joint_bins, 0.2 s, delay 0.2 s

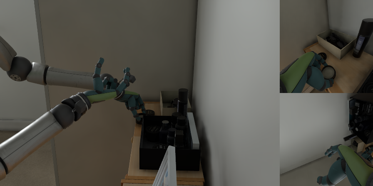R joints -4 10 -32 108 60 20 93, 500 -35 333, 46 44 77, 88 -14 -45, 71, tips 15 4 124, 23 90 126, 6 91 125, -10 40 66, -21 39 59. L joints 32 17 -41 66 -3 -51 95, 685 170 41, 32 -34 -88, -73 -69 0, 26, tips 15 -17 124, 15 -73 125, 6 -44 64, -10 -43 57, -22 -41 52. Camera 179 -963 638, 38 85 -37, 91 -41 0

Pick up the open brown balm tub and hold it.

138 130 103 105 110 171 165 190 128 128 128 128 128 128 128 128 128 128 128 128 128 128 128 122 131 129 161 129 103 131 30 128 127 128 128 128 128 128 127 127 127 128 127 128 127 127
